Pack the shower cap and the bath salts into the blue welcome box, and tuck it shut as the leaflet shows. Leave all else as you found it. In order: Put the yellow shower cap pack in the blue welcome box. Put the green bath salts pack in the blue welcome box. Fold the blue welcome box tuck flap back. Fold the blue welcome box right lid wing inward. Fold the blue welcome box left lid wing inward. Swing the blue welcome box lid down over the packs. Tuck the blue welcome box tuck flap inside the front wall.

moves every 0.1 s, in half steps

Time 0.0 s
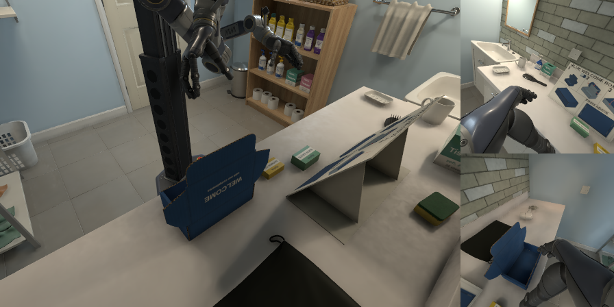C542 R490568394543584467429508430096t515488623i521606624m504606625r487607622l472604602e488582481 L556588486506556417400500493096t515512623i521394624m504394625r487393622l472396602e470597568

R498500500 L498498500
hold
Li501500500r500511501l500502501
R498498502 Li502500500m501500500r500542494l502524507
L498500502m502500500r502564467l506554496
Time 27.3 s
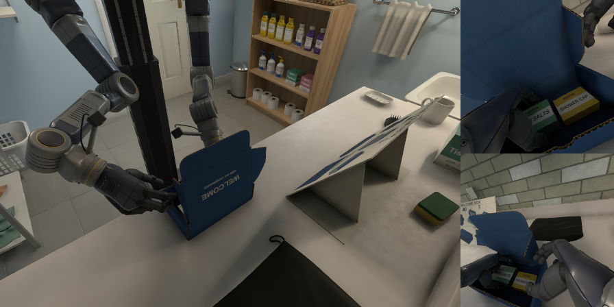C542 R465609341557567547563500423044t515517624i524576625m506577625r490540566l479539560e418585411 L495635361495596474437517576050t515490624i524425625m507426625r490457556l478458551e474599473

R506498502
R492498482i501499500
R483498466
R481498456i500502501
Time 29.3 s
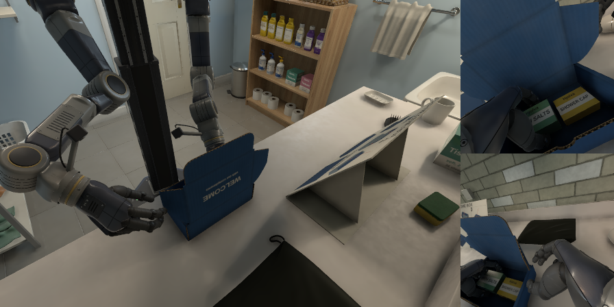C542 R461609328557567548564500423035t515521624i524570626m506573625r490540566l479539560e417579399 L495635361495596474437517576054t515493624i525424625m507424625r490457556l478458551e474599473

R478500498i500494500m500496500 L498488504t500503500i500496500m500496500
R470498503t500503500i500494500m500496500 L498474504t500504500i500491500m500491500r500501502l500501501
R466500519t500504500i500494500m500496500e498508510 L496448506t500501500i500493500r501503503l501503503
R467502535t500504500i500494500m500496500 L496428510t500497500i499496500r500502506l500501504
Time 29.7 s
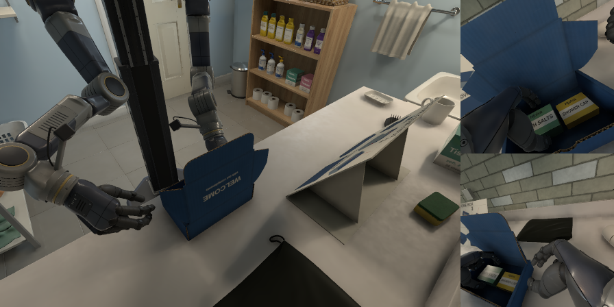C542 R454609330557567547564500423025t515525624i524563626m506568625r490540566l479539560e416580400 L494627362495596474437517575065t515496624i525415626m507416625r490459558l478460553e474599473

R471502539t500504500i500494500m500496500 L504420516498502504500r500501504l500501503
R477502536t500504500i500495499m500496500 L514424524496502510500m499500500l500499504
R497504530496500502500t500504500m500496500 L535448539492502520500t500498500r500500502l501501504
R521504528492500504500t499504500i500498500m500496500 L553474551487502528500r500500502l501501504
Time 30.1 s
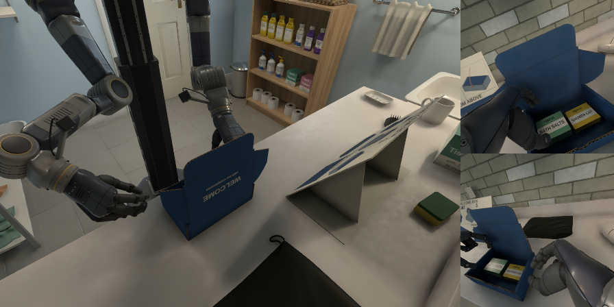C542 R451610336557568546564499423016t516529624i524557625m506563625r490540566l479539560e415584406 L498615366487595470436515576062t515492624i524415626m506415625r490460562l478460557e475599474

R551508541484500510500t499504500m500496500 L565486559485502532500r500500502
R577512555478502514500t500504500m500496500 L567488561485504532500r500500502
R587512564474502516500t500505500m500496500e502528588 L567488559485504532500r500500502
R587514566474502516500t500502500i500499500m500499500e494524584 L565488553485504532500r500500502
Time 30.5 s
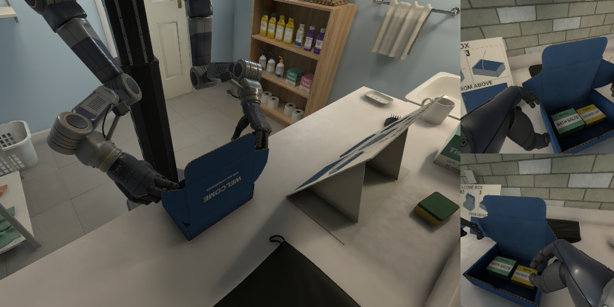C542 R468613348549581532563492423007t515535624i524556626m506558625r490540566l479539560e416590422 L513611380462583460435507576061t515491624i524415626m506415625r490460565l479461559e475600481

R585516562474502514500t501508497i499496498m500497498r500500499l500500498e485520572 L563490535487504530500
R581520555476502512500t501514495i498493497m500494497r500500497l500500497e483514558 L562492513487502528500
R575526545480502510500t500501500i500500499m500500501r500500501l500501500 L558492487490502522500
R567530535484502510500t500502500i500499500m500499500r500501500l500501500 L553494469492502518500
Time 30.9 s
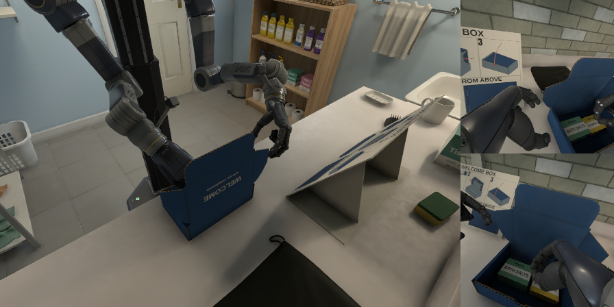C542 R485619358542589517563485424000t515542622i523553624m506555624r490540565l479539558e413593435 L526609381447571454436502577061t515491624i524416626m506415625r490460566l479461559e480599475

R554534525488502508500t500497501i501501501m500502501r500501498l500501498 L531494463494502512500
R538536515490502504500t501504499i500498500m500498499r500500497 L507496464496500508500
R520536508t501508498i499497499m500497499r500500497 L479498470
R506536502t501506498r500500497l501501498 L462498477
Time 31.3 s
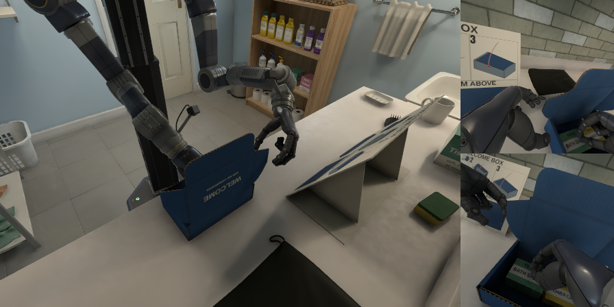C542 R493627361539591512563483424000t516544622i523553624m506554623r490541562l478540556e412594438 L526609373442567453437500577061t515491624i524416626m506415625r490460566l479461559e484597468

R500526498t499494502i500503501m500502502r500500502l500500502 L462498495
R498514498i501503501r500501503 L470498511
R496512502500500502500m500505503 L474500520
Rm500506503r500500502l500500502 L476502522
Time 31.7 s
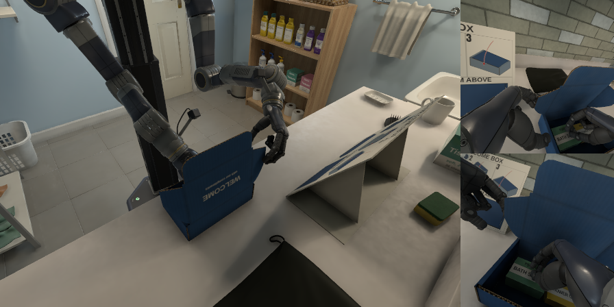C542 R493628360540591511562482424000t515541623i524556625m506552623r490541564l478540558e412594437 L521608375443567452436501577062t515491624i524415626m506415625r490460566l479461559e481598472

Rt499495502m500507504 L474502520
Rt499494502m501508505 L470500517
Rt499493502m501508505r500499501l501499500 L466500511
R496514502t499492502m501509505l501499500 L464500505m501501500
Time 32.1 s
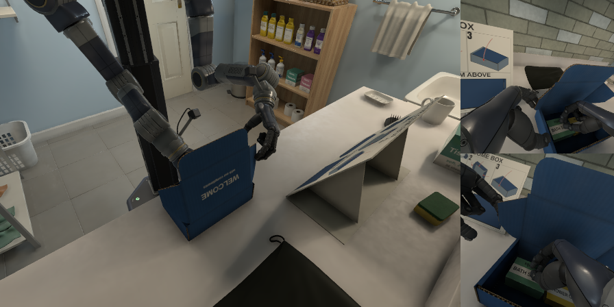C542 R493628360540591511562482424000t516541624i524556625m506553623r490540566l479540559e412594438 L514609379443567452436500577063t515491624i523413625m506415626r490460566l479461559e477600477

Rt499492502m501510505 L462500499i501504500
Rt499491502l500500501 L462500493
Rm501510505 L464500487
Rt498491502m500510505 L468500485i502504500
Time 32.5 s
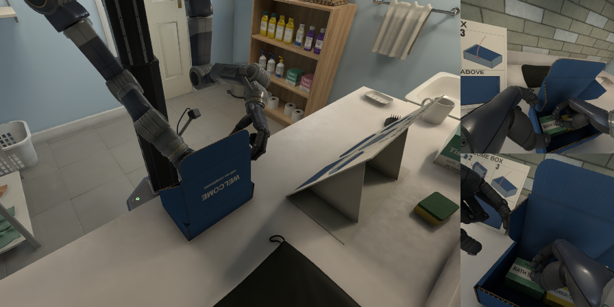C542 R493628360540591510562482424001t516539624i524556625m507555625r490540566l479539560e412594437 L508609378443567452436500577062t515491624i523414625m507415626r490460566l479461559e475600481

Rt498491502m500510505 Li502504500
L498498496i502504500
L524498504
Rt497492502 L544498511
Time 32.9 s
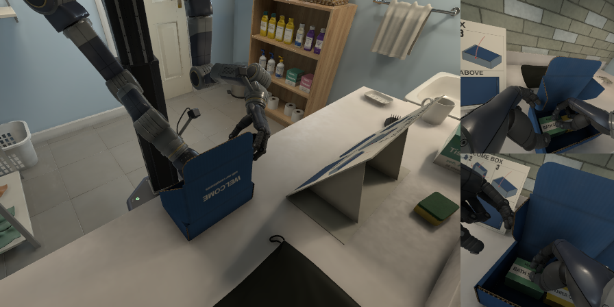C542 R493628360540591510562481424004t516537624i524556625m506557626r490540566l479539560e412594437 L510609378443567452436500577060t515491624i525418625m507415626r490460566l479461559e475600480

L554498507
L552498499i499499500
Rt497493501 L532498499i499498500
Li499497500
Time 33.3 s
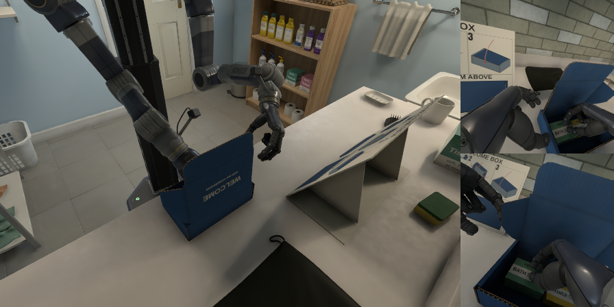C542 R493628360540591511562482424005t516537625i524556625m506558626r490540566l479539560e413593437 L518608378443567452436500577060t515491624i524417625m507415626r490460566l479461559e479599475

Rt496493501m501506503 L500500500
hold
R496512504t496489501i500505500m500510502 L500500504t500504500i500496500m499496500
R492486508t496479500i500513500m500520501 L502500522496502500500t500507500i500492500m499492500
R488452512500500502500t496477499m499520500 L503502544492506498500t500507500i500493500
